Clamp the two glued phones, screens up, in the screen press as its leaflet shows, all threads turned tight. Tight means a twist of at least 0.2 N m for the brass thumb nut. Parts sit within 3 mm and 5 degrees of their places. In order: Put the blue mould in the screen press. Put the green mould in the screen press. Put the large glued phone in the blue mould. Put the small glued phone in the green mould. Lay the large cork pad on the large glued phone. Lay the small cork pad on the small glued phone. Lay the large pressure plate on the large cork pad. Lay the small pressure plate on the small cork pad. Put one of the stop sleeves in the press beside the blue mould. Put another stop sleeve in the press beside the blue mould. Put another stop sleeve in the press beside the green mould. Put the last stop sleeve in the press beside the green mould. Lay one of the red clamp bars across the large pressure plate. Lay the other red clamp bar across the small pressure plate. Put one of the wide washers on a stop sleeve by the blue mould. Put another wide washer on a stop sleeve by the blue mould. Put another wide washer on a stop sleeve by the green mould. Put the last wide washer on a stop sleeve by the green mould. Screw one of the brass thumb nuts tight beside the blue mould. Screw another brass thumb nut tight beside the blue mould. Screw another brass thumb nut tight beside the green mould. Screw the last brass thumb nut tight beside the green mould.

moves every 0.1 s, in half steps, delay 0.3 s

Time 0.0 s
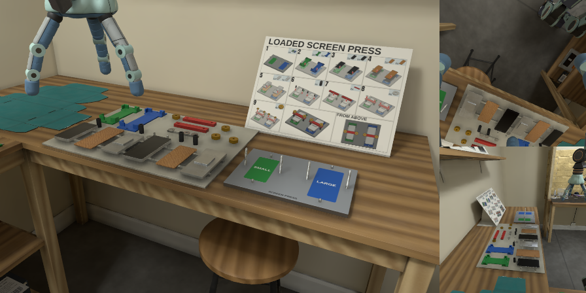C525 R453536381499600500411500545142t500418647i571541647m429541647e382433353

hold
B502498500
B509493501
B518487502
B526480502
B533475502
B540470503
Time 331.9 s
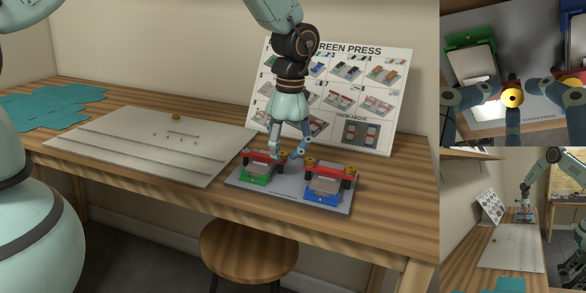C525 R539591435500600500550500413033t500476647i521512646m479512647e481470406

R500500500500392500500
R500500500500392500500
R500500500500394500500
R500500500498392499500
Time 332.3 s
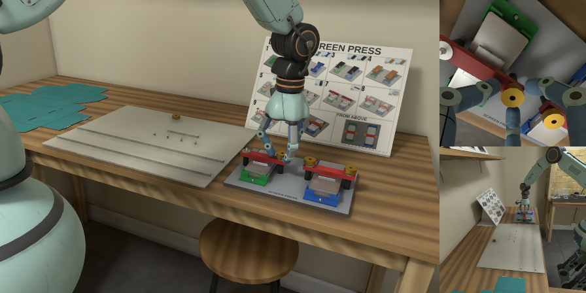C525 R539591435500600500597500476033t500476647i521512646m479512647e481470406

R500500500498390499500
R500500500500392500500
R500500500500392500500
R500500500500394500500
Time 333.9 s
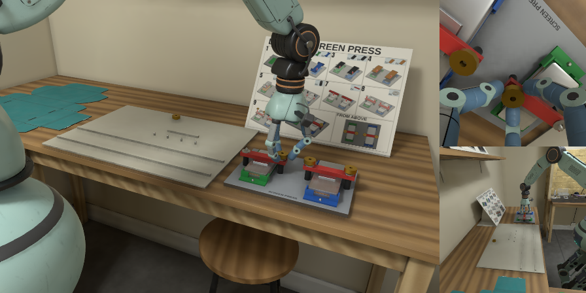C525 R539591435500600500401500517026t500480647i519511647m482510647e481470406

R500500500500508500500t500508497i493496497m508496496
R500500500500546500500t500512495i489493494m513493493
R500500500500586500500t500509496i491494495m511494494
R498500499500604500500m510494495
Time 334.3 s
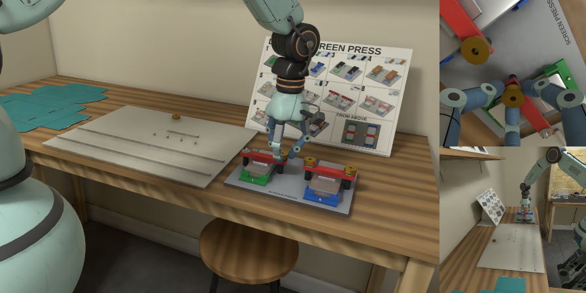C525 R539591435500600500400500498024t500481647i517510647m482510647e482470406

R498500499500606500500t500509496i489494495m511493495
R500500500500608500500t500511495i488494494m512492494
R500500500502608501500t500512495i487493493m513491493
R499500502502610501500
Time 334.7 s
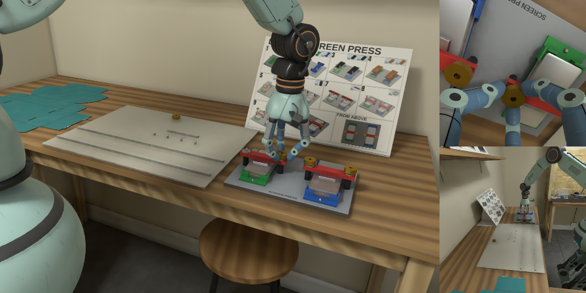C525 R539591435500600500418500557022t500482647i517509646m484510646e481470406

R500500500500608500500
R500500500500608500500
R499498502500610500500
R502498501502608501500
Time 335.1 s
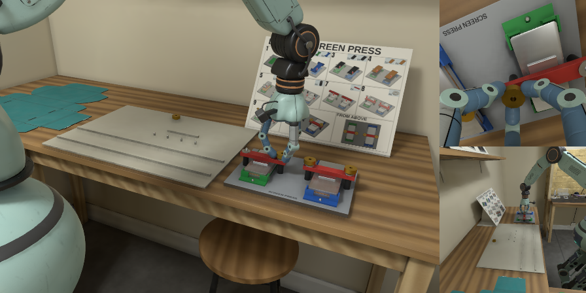C525 R539591435500600500485500599021t500482647i516509646m483509646e481470406

R502500501502610501500
R500500500500608500500
R500498500500608500500
R502498501502608501500
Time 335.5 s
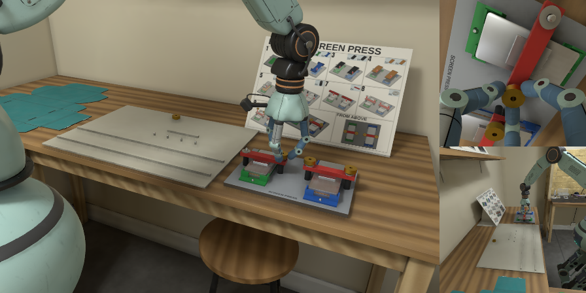C525 R539591435500600500561500579021t500482647i517509646m484509646e481470406

R502500501502608501500t500509496i490495495m510493495
R502500501501608498500t500503499i496498499m503498499
R500498500500602500500t500499500i501501500m499501500
R500498500500562500500t500497500i503502500m497502500
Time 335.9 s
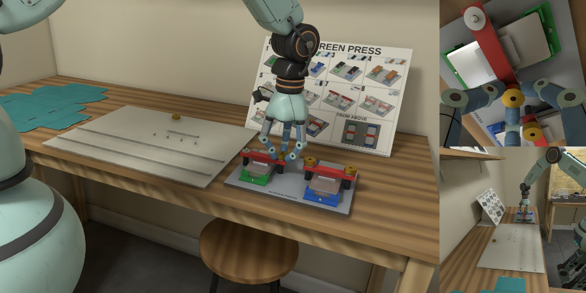C525 R538591435499600500600501510021t500482647i517509646m484509646e482470406

R502500501500524500500t500495500i504503500m495502500
Rt500494499i504504500m495502500
Rt500496499i502502500m497501500
R499500497500492500500t500499500m499500500
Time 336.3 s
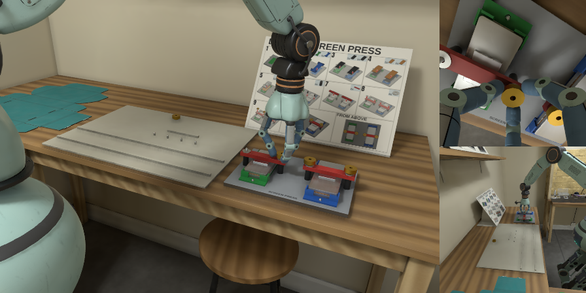C525 R539591435500600500589500453027t500479647i519510646m482511647e481470406

R499500497500458500500
R500500500500428500500t500501500
R500502500500446500500
hold
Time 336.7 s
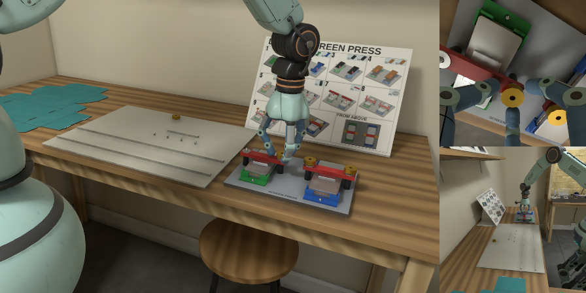C525 R539591435500600500591500458034t500475647i522512646m478512647e481470406

R500500500
Rt500505500i496498500m505498500
hold
Rt500505500i496498500m505497500
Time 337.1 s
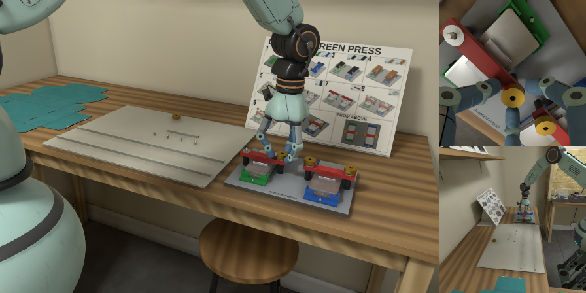C525 R539591435500600500599500488034t500476647i522512646m478512647e482470406

Rt500505500i496498500m505497500
Rt500500499i496498500m505497500
Rt500501499i499500500m502499499
Rt500513494i485491492m516491491
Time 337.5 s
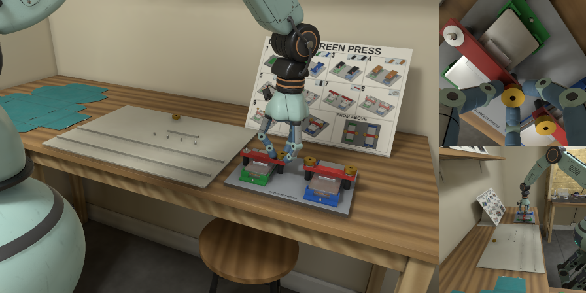C525 R539591435500600500599500488024t500480647i518510647m483510647e482470406

Rt500525487i472484480m529483479
R500500500500502500500t500533479i464479468m537478467
R500500500500512500500t500531480i465479470
R500498500500526500500m536479468
R500498500500540500500
R502498501500552500500i464481471m535478469
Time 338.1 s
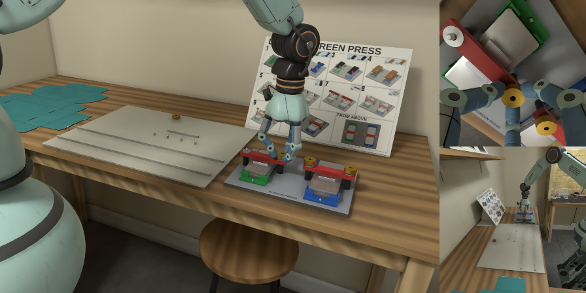C525 R539591435499600500599501486019t500483646i516509645m485509646e482470406

R502498501500556500500t500527484i466484475m530478474
R502498501501556498500t500530481i462483470m532476470
R502498501501556498500i462484470m532475470
R502498501500554500500
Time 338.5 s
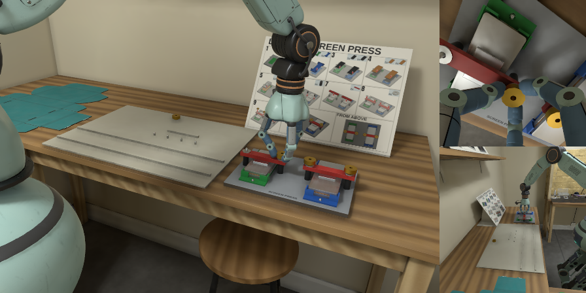C525 R538591435499600500590501455019t500483646i518507646m488511646e482470406

R502498501500546500500
R502498501500534500500
R502498501500528500500
R502498501500528500500i462485470m531474470
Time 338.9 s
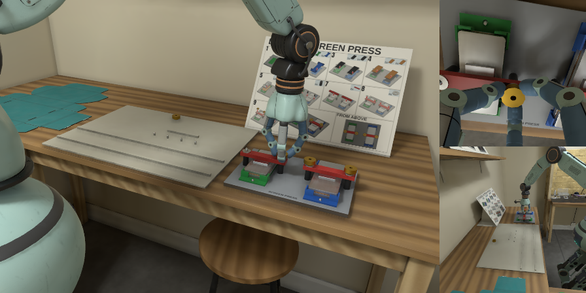C525 R538591435499600500565500424019t500483646i517507646m487511646e482470406

R502498501500528500500
R502498501500526500500
R502498501500526500500
R502498501500528500500
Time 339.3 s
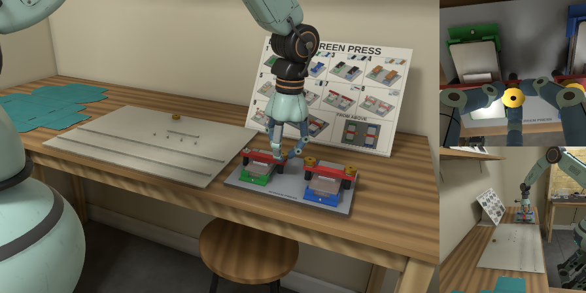C525 R538591435499600500548500412019t500483646i517507646m487510646e482470406

R503498499500528500500
R503498499500526500500i461485470m531473470
R503498499499518497500
hold
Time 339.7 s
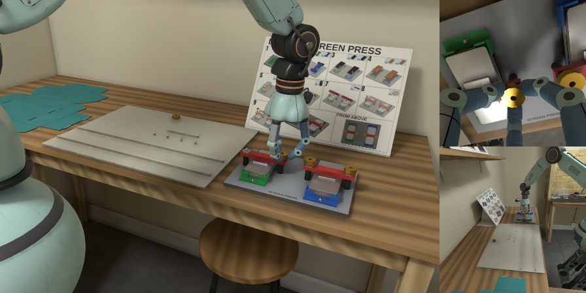C525 R538591435499600500530500405019t500483646i517507646m487511646e482470406

R502498501500502500500t501530481i461486470m530472470
hold
hold
R503498499500510500500
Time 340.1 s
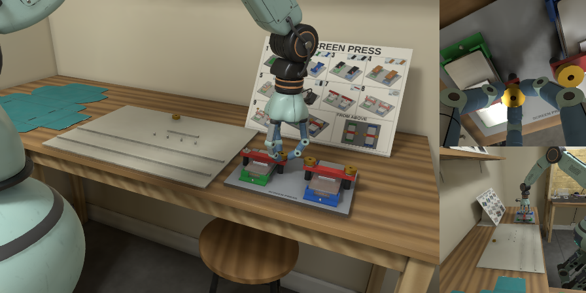C525 R538591435500600500520500402019t500483646i517507646m487510646e481470406

R503498499500518500500t501530481i460487470
R503498499500520500500
R503498499500520500500
R503498499500522500500
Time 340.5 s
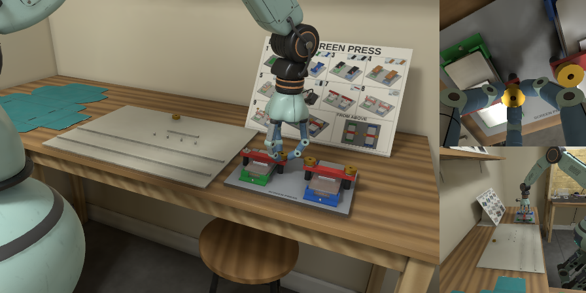C525 R538591435500600500516500401019t500482646i517508646m486510646e482470406

R503498499500522500500
R503498499500522500500
R503498499500522500500t501530481m530471470
hold
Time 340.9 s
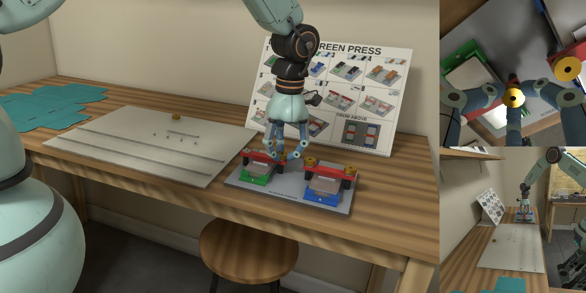C525 R538591435499600500502500400019t500483646i516508646m486510646e482470406

hold
Rt501530481i460488469
hold
Rt501523487i468487478m527477477
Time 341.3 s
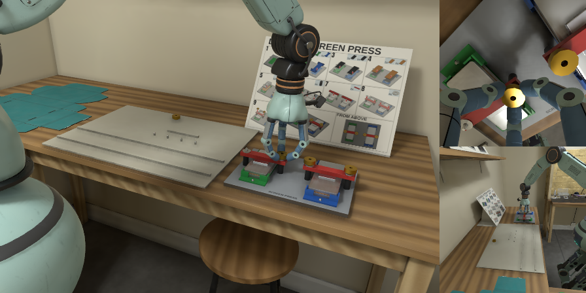C525 R538591435499600500492500400019t500483646i517508645m486510646e482470406

Rt500508497i488496495m509491495
Rt500499500i501500500m499500500
Rt500497500i502502500m497501500
Rt500496500i503503500m496501500
R500500500t500497499m498500499
hold
Rt500500499
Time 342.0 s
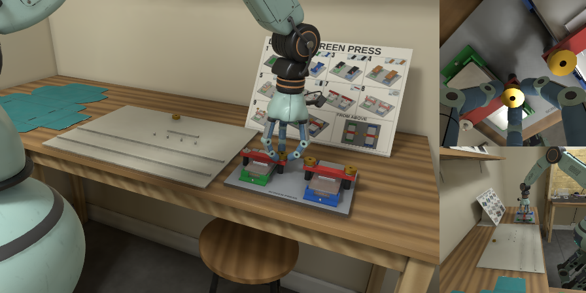C525 R539591435499600500491500400025t500479646i519508646m484512647e482470406

R500496500m499500500
R499474502500494500500t500500501m497501500
R497450505500486500500t500499501i501502500
R481450521500466500500t500498501m497500501
R465466539500448500500
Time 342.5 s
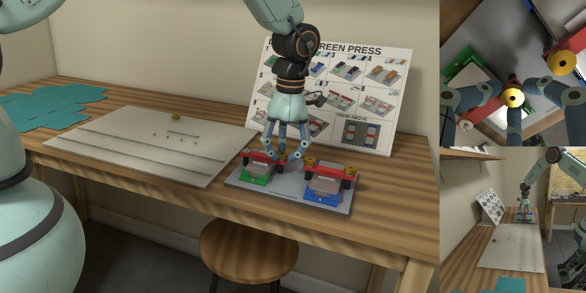C525 R539590435499600500491500400029t500477645i521510646m483512646e482470406

R451482561500440500500
R440494575500440500500t500499500m499500500
R434500581500440500500
R431500581500440500500i500501501
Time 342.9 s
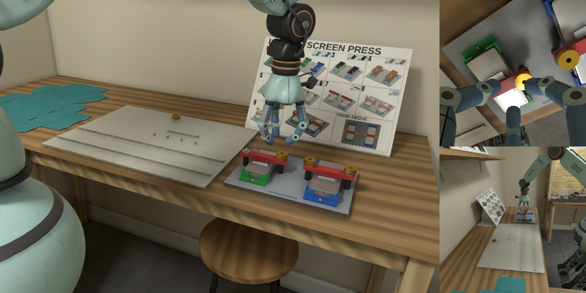C525 R535581439500600500515500401033t500476646i522512646m479513647e476464406

R430500583500440500500
R430500583500440500500
R431500581500440500500
R433500582502440501500
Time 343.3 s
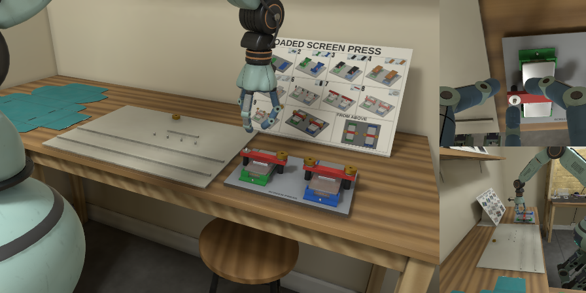C525 R521581456500600500557500418034t500475646i522512646m479513647e469463414

R432500584502440501500
R430500583500440500500
R431502581500440500500
R431506581502440501500
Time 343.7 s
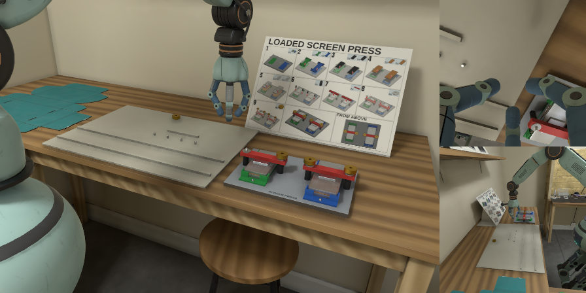C525 R507581474500600499587500451034t500475646i522513647m478513647e462465422

R434510581502440501500
R434518581500440500500
R435526576500442500500
R434532578502440501500
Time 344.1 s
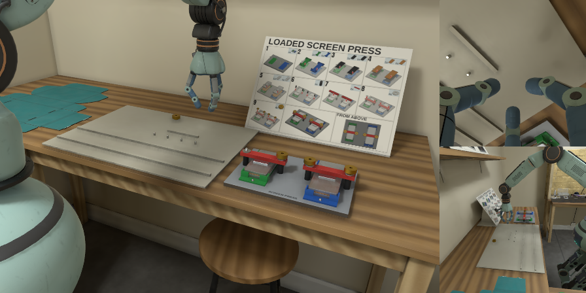C525 R492581492500600500600500495034t500475646i522513647m478513647e455470431

R439532574502438501500
R447530563500440500500
R457526551500440500500
R469520537502446501500
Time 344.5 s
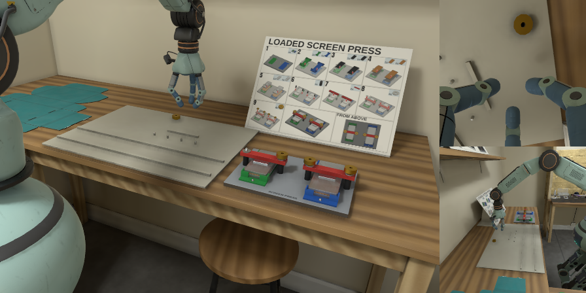C525 R478586510500600499592500539034t500475646i522513647m478513647e449480441

R484510520502466501500
hold
hold
R500500500
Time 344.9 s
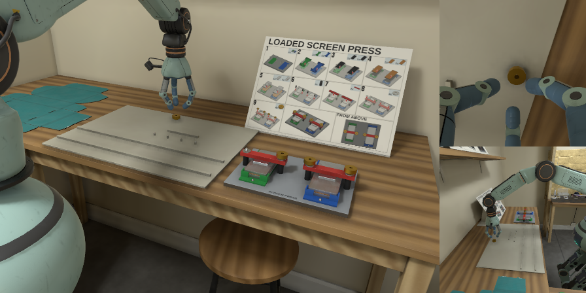C525 R468592521500600499566501575034t500475646i522513647m478513647e445491448

R500504500
R500520500
R500538500
R499544502
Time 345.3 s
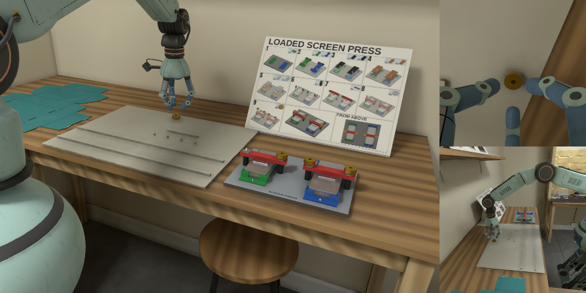C525 R468592522500600500562501578034t500475646i522513647m478513647e444492448

R500536500
R500520500
hold
R500500500
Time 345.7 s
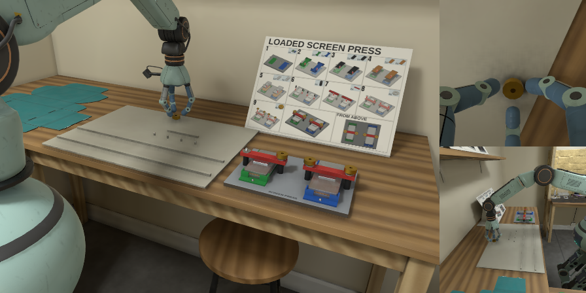C525 R468599522500600499563501578034t500475646i522513647m478513647e445496449

Rt500505500i495497500m504497500
hold
Ri495497499m504497500
Rt500505500i495497499m505497500
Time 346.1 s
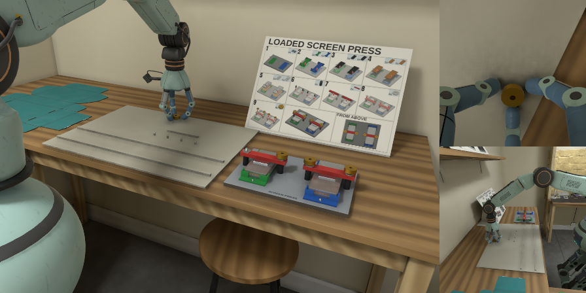C525 R468601522500600500563500578034t500475646i522513647m478513647e445498450

Rt500505500i495497500m505498500
Rt500501499i498499499m502499499
Rt500504497i493496496m507496496
R500502500t500508496i488493493m512493493
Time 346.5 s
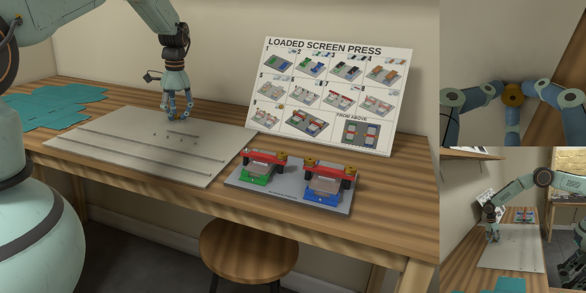C525 R468601522500600500563500578024t500480647i517510647m483510647e445498450

R500498500t500511495i486492492m514492492
R500484500m513493493
R500466500
R500454500
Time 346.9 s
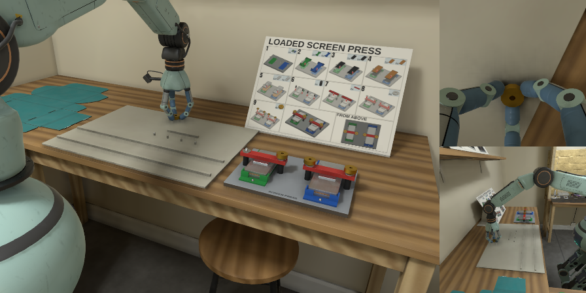C525 R468601522500600500563500578022t500481646i516509646m484509646e445498450

R500452500
R500468500
hold
hold
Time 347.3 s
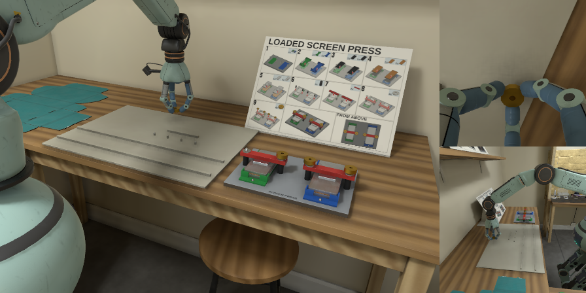C525 R468594522500600500563500578021t500481646i516509646m484509646e445494449

R517490475501466498500
R537480447501434498500
R549472427500422500500
R554470418498422499500
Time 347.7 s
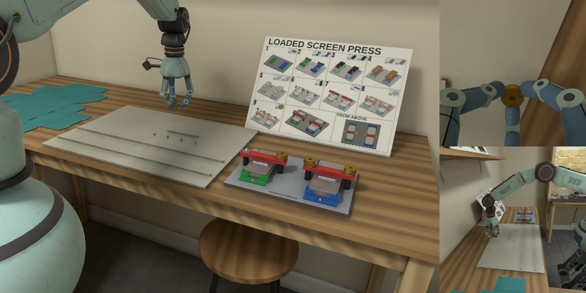C525 R468591522500600500560500580021t500481646i516509646m484509646e444491448

R559470412498422499500
R560476410498422499500
R560484410497420501500
R560490410497422501500
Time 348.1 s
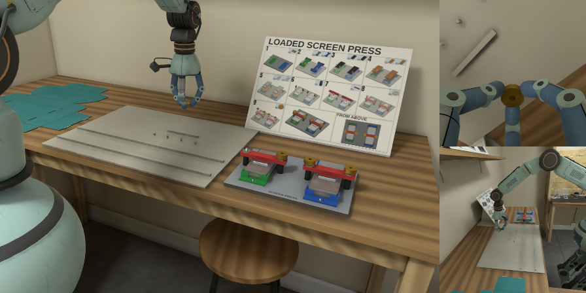C525 R479585506501600500507499600021t500481646i516509646m484509646e449478440

R563494410498422499500
R563498410498420499500
R561500409498420499500
R561500409498420499500
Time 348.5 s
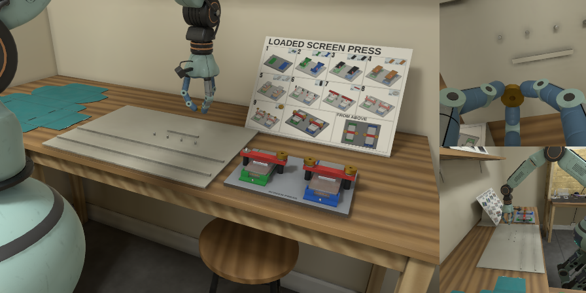C525 R491582486500600500451500587021t500481646i516509646m484509646e454467429

R561498409498422499500
R560500410498422499500
R558500413498420499500
R552500422498422499500
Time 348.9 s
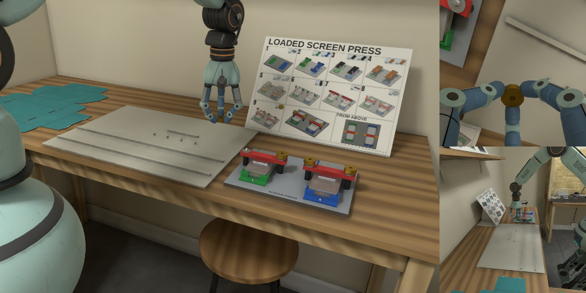C525 R504582466500600500411500545021t500481646i516509646m484509646e460461420

R539504440498432499500m512492494
R528508456500442500500
R515508479500468500500
R506502492498488499500
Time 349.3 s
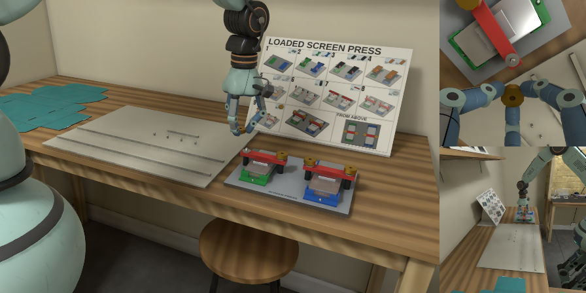C525 R516582448500600500401500489021t500481646i516509646m484509646e466459411

R500500500
hold
hold
hold
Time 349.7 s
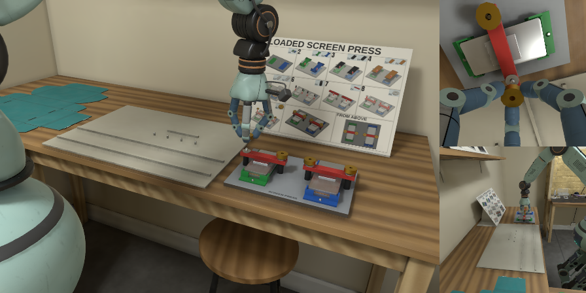C525 R519583444500600500405500469021t500481646i516509646m483509646e469459409

R502502501
R502506501
R500516500
R498522499
R500526500
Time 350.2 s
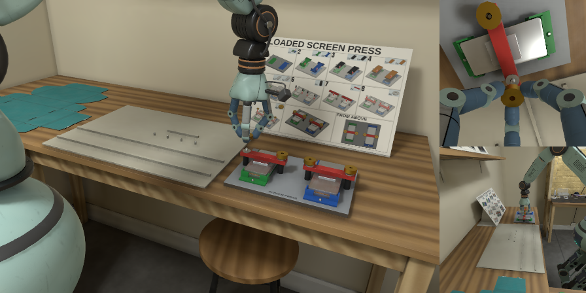C525 R519584444500600500405500469021t500481646i516509646m483509646e469459409

R500526500500508500500i488492494
R500518500502546501500
R500504500503586499500
R500500500500606500500
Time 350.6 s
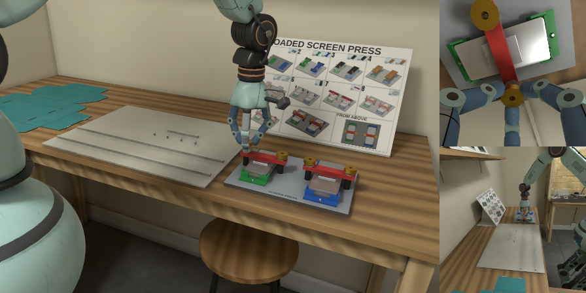C525 R519588444500600500405500470021t500481646i516509646m483509646e470462410

R500502500500610500500
R500502500500610500500
R500500500500610500500
R502500501502612501500
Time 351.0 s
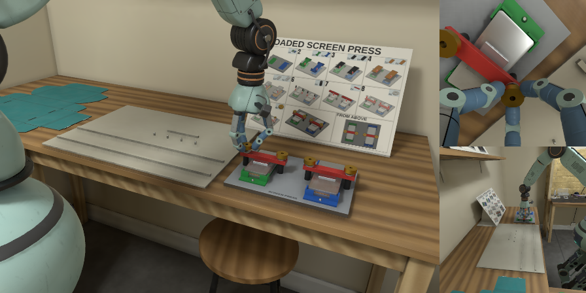C525 R519590444500600500405500532021t500482646i516509646m484509646e471463411

R501502498502612501500
R501502498500612500500
R500502500500612500500i486494494
R500500500502610501500
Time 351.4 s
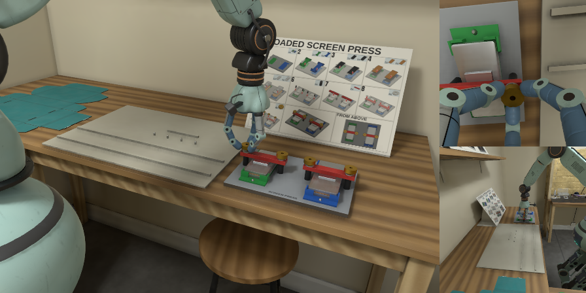C525 R519590444500600500459500591021t500482646i517508646m484509646e471463411

R500500500502610501500
R500502500500612500500
R500502500500612500500
R500502500502612501500
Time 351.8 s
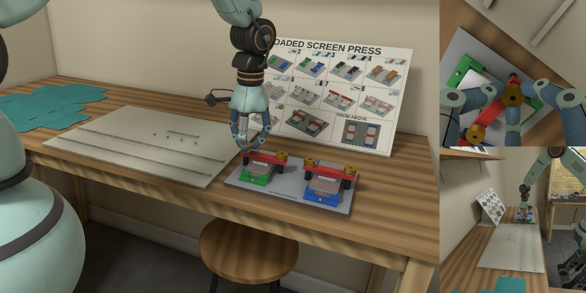C525 R519590444500600500540500592021t500482646i516509646m484509646e471463411

R501502498502612501500
R500502500502612501500
R500502500500612500500
R500500500500610500500
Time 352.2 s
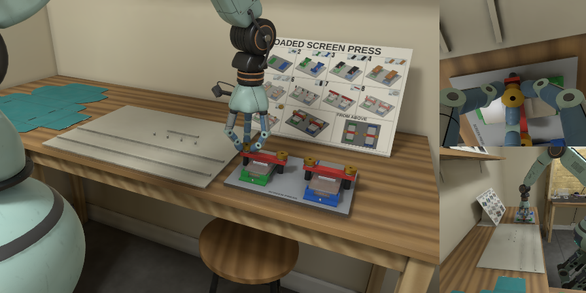C525 R519590444500600500595500532021t500482646i516509646m484509646e471463411

R500502500502610501500
R501502498502610501500
R500502500500612500500
R500502500500610500500
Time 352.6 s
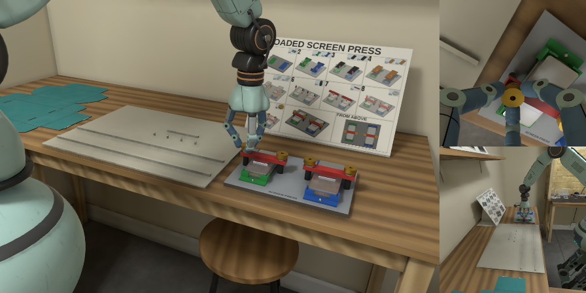C525 R519590444500600500588500452021t500482646i516509646m484509646e471463411

R500500500502612501500
R500502500502610501500
R500502500500610500500t500507497i490495495m509493495
R500502500499610502500t500503499i496498499m503498499
